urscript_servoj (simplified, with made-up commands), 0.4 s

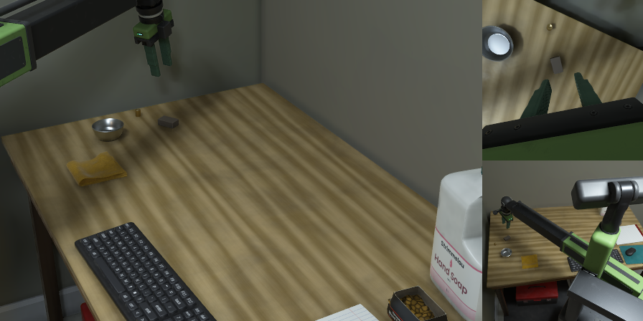R joints -79 379 1 -77 -83, 210 939 180, 4 22 -97, 30 93 22, 44. Torso joints 605. Camera 887 -944 948, -21 86 -47, 97 23 -1
servoj([-1.3871, 0.379, 0.0133, -1.3487, -1.4501])
rq_move(154)
set_torso([0.605])

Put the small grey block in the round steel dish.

servoj([-1.3874, 0.380, 0.0126, -1.3548, -1.4495])
set_torso([0.557])
